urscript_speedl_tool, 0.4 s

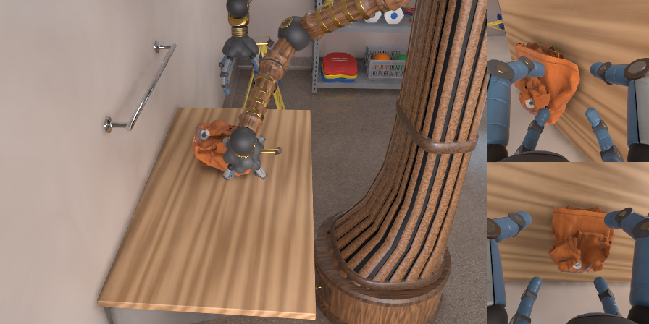R -28 822 1684, 2 99 -15, -65 -10 -76, 149, tips 0 -85 179, 84 0 179, 0 84 179, -84 0 179. L -26 971 1393, 0 72 69, 71 49 -51, 99, tips 0 59 179, 60 0 179, 0 -60 179, -60 0 179. Base. Camera 1080, -2 57 82, 100 3 0

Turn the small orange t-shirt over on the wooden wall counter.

speedl(in_tool([0.007, 0.012, 0.001, -0.01, -0.03, 0.00]), a=5) # right
rq_move(59) # right
set_thumb([0.000, 0.000, 0.000]) # right
set_index([0.000, 0.000, 0.000]) # right
set_middle([0.000, 0.000, 0.000]) # right
set_ring([0.000, 0.000, 0.000]) # right
speedl(in_tool([-0.023, 0.022, 0.035, 0.10, 0.10, -0.02]), a=5) # left
rq_move(125) # left
set_thumb([0.000, 0.000, 0.000]) # left
set_index([0.000, 0.000, 0.000]) # left
set_middle([0.000, 0.000, 0.000]) # left
set_ring([0.000, 0.000, 0.000]) # left
set_base([0.000, 0.000, 0.000])
